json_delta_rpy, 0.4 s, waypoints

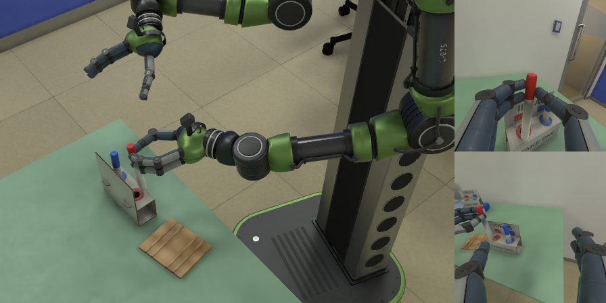R 499 -182 199, 75 55 -35, 60 -80 3, 126, tips 0 -75 145, 12 74 147, -12 74 147. L 516 28 178, 98 -17 -8, -17 -98 0, 11, tips 0 14 144, 12 -14 146, -12 -14 146. Base. Camera 645 835 1047, -25 -63 -73, -93 37 0

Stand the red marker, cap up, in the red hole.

{"right": {"position": {"x": 0.2, "y": 0.1, "z": -0.1}, "thumb": {"thumb_x": 0.0, "thumb_y": 0.1, "thumb_z": 0.3}, "index": {"index_x": 0.0, "index_y": -0.7, "index_z": 0.5}}, "left": {"position": {"x": 10.1, "y": 4.1, "z": -17.1}, "rotation": {"roll": -1.2, "pitch": -4.9, "yaw": -1.0}, "grip": 0.00, "thumb": {"thumb_x": 0.0, "thumb_y": -12.0, "thumb_z": -5.0}, "index": {"index_x": 0.0, "index_y": 11.8, "index_z": -4.8}, "middle": {"middle_x": 0.0, "middle_y": 12.0, "middle_z": -5.0}}, "base": {"forward": 0.0, "left": 0.1, "turn_left": 0.0}}
